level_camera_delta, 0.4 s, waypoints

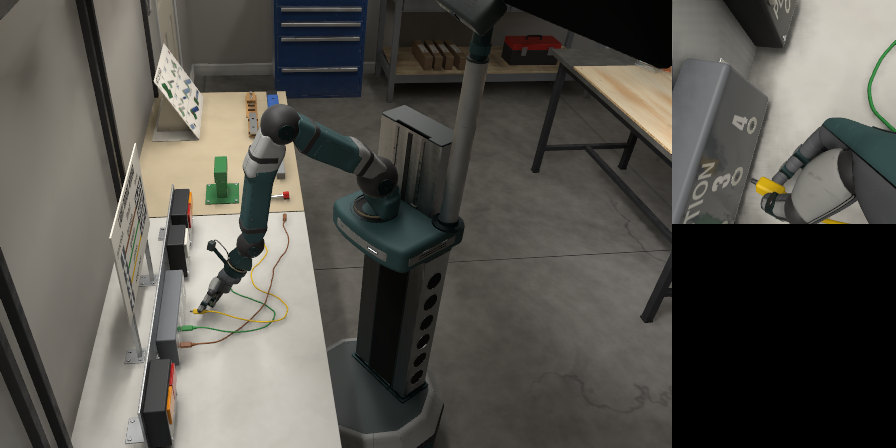R -323 1211 1228, -53 48 -70, -11 78 61, 4, tips 16 32 124, 16 57 125, 7 46 62. Base. Camera 1256, 2 59 81, 100 -4 0

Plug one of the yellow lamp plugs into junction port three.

R491499498500499500496t501508498i501492498m500500500 B500500500
